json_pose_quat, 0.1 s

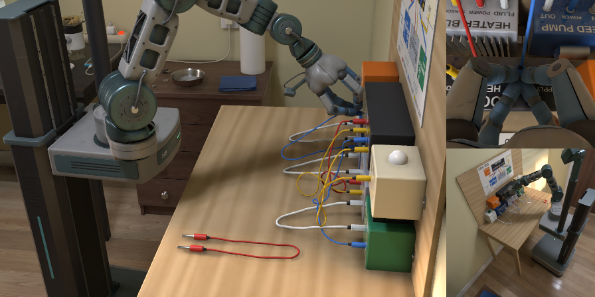R 643 94 982, 66 9 -75, 43 77 47, 6, tips 0 -15 154, 13 0 154, 0 10 152, -9 0 151. Base. Camera 676 -1212 1551, -24 85 -47, 97 25 -5
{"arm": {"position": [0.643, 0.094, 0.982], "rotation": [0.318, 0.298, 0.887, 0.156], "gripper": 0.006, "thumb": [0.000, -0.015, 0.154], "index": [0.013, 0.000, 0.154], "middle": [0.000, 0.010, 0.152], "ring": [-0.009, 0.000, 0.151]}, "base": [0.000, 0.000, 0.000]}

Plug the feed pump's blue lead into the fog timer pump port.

{"arm": {"position": [0.653, 0.093, 0.986], "rotation": [0.376, 0.289, 0.861, 0.185], "gripper": 0.000, "thumb": [0.000, 0.004, 0.143], "index": [-0.016, 0.000, 0.133], "middle": [0.000, -0.014, 0.134], "ring": [0.014, 0.000, 0.134]}}
